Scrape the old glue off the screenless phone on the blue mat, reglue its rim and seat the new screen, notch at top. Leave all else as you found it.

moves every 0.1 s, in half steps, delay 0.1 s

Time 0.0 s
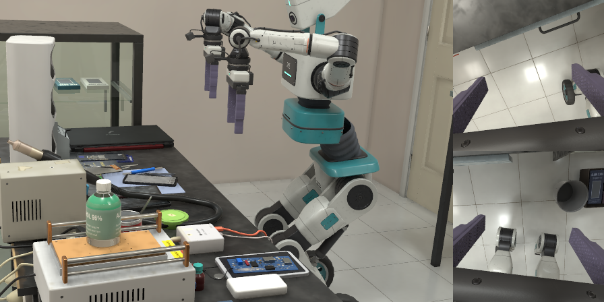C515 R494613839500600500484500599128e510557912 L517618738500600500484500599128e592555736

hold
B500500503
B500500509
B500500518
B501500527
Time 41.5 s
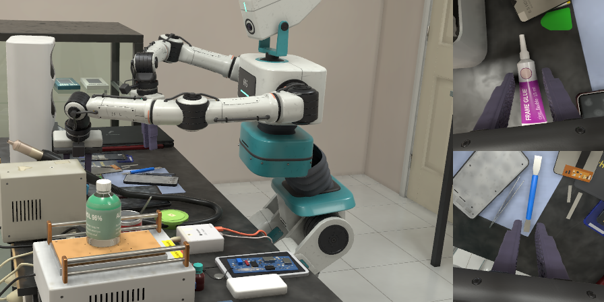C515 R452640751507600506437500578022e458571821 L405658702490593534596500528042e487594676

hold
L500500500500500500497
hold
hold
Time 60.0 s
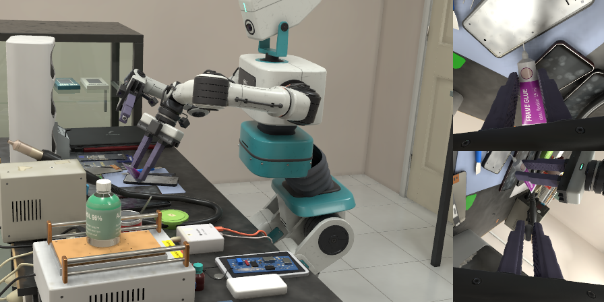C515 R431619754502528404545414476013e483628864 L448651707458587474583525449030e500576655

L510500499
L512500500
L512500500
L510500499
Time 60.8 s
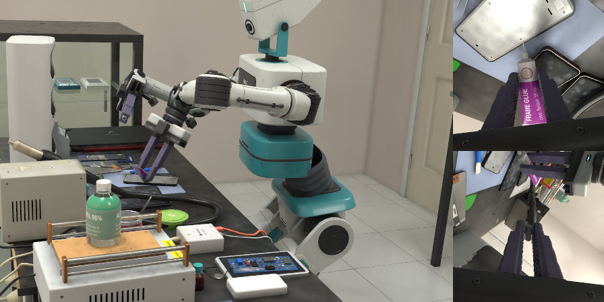C515 R431619754502528404545414476013e483628864 L453650706458587474583525449030e501575653

L512500500
L512500500
L510500499
L510500499
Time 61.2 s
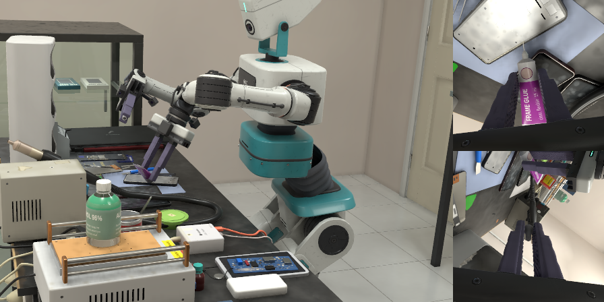C515 R431619754502528404545414476013e483628864 L455650707458587474583525449030e501575653

L512500500
L512500500
L510500499
L510500499
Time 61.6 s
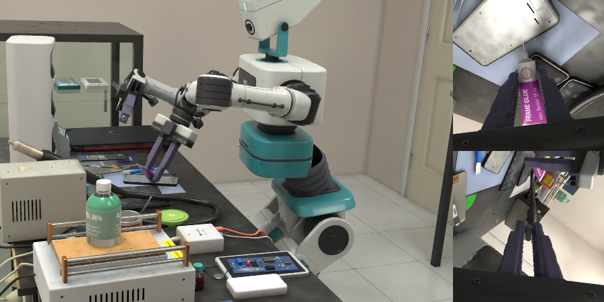C515 R431619754502528404545414476013e483628864 L458650707458587474583525449030e502575652

L512500500
L512500502
L512500502
L510500499
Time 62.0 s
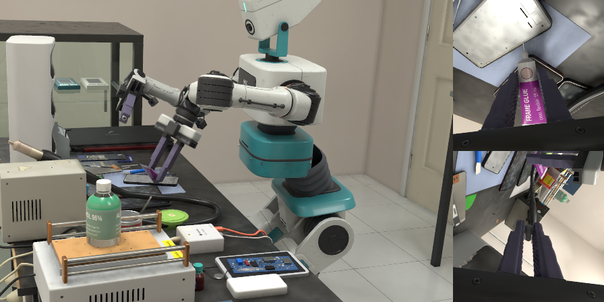C515 R431619754502528404545414476013e483628864 L460651707458587474583525449030e502575652

L510500499
L512500500
L512500500
L510498499
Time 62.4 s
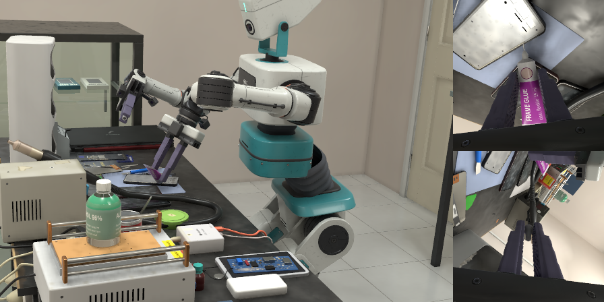C515 R431619754502528404545414476013e483628864 L463651706458587474583525449030e502575652

L510500499
L512500500
L512500500
L512500502
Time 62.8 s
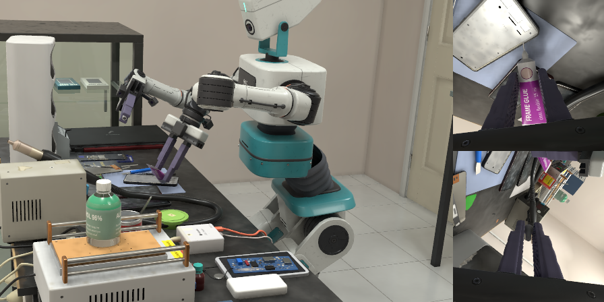C515 R431619754502528404545414476013e483628864 L465650706458587474583525449030e503575651

L512500502
L510500499
L510500499
L512500500
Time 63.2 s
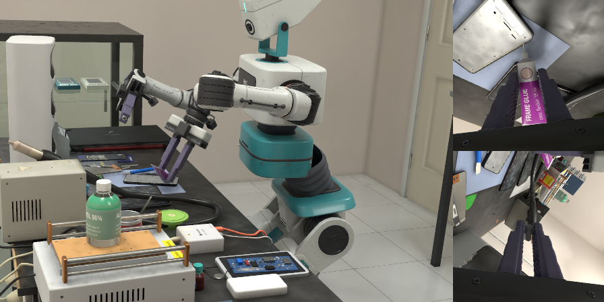C515 R431619754502528404545414476013e483628864 L468650706458587474583525449030e503575651

L512500500e499494504
L510500499e499494504
L510500503e497498506
L507500507e495500509
